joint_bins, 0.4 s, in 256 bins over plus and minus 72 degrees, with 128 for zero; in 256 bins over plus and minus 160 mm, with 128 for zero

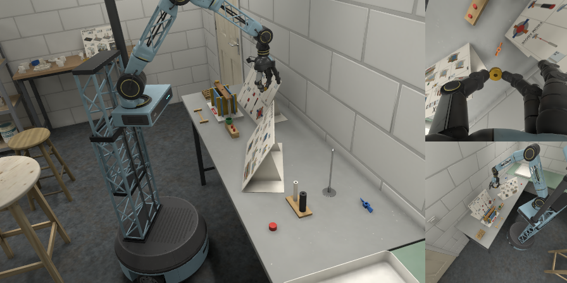R joints -15 32 8 98 -5 50 -38, 697 246 295, 0 1 -100, 46 89 1, 24, tips 0 -26 175, 30 95 176, 0 21 177, -30 95 176. Torso joints 642. Base. Camera 855 -1483 1034, -23 82 -52, 97 21 -11

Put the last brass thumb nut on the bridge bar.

131 123 145 140 117 123 79 15 128 128 128 128 128 128 128 128 128 128 128 128 128 128 128 128
